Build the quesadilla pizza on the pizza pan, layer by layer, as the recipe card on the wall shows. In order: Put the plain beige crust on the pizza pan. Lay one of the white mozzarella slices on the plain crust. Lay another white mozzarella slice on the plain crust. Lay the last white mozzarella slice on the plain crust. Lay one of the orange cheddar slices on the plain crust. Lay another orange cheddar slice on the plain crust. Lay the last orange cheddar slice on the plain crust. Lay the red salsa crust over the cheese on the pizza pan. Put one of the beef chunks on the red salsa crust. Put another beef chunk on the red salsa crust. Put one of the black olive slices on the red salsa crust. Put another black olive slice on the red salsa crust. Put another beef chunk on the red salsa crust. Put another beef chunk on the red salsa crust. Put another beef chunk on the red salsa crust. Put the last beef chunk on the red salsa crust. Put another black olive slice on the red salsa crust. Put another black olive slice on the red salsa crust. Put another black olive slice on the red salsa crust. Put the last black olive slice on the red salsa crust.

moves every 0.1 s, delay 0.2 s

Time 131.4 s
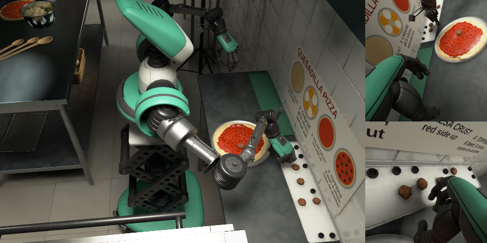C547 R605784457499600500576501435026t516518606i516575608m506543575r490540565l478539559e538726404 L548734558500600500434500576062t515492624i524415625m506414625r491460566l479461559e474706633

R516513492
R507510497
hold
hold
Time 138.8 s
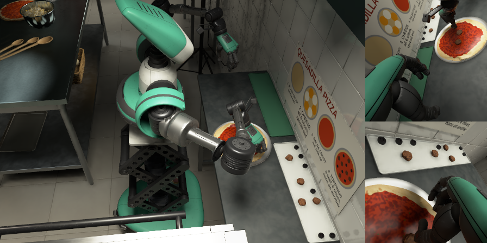C547 R576782468503600502570500429023t516520607i516573607m506543574r490540566l478539559e542709405 L549734558500600500434500576062t515492624i524415625m506414625r491460566l479461559e474706633

R526501451501505497500
R526500451502506497500
R525500451502506498500
R526500451501506498500e482497487
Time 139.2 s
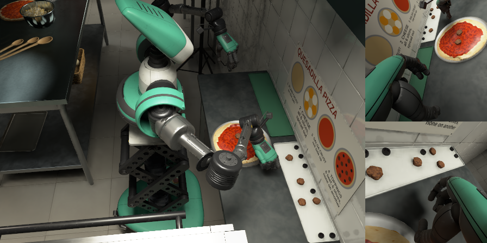C547 R587782447505600504565499424023t516520607i516573607m506543574r490540566l478539559e530710393 L548734558500600500434500576062t515492624i524415625m506414625r491460566l479461559e474706633

R526501451501506497500
R526500451501505497500
R525500451501505498500
R525500451501506498500
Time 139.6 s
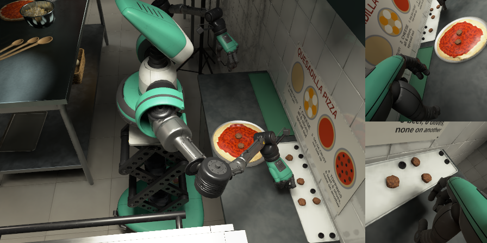C547 R598783426508600505558500418023t516520607i516573607m506543574r490540566l478539559e521709387 L548734558500600500434500576062t515492624i524415625m506414625r491460566l479461559e474707633

R526501451501506497500
R526501451501506497500e501499501
R526501451501506497500e505498503
R525500452501505497500
